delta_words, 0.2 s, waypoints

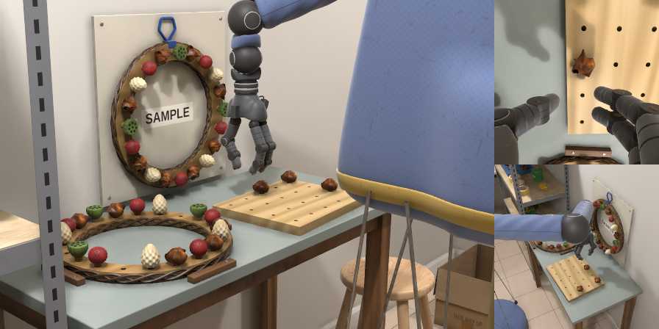R 2 438 1731, 2 100 -2, 76 -2 -65, 44, tips 0 -34 176, 15 33 178, -15 32 178. Base. Camera 546, 0 25 97, 100 0 0

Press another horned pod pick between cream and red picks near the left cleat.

R right 35 down 8 away 28 tipaway 0 open 1t500500500i500500500m500500500 B500500499
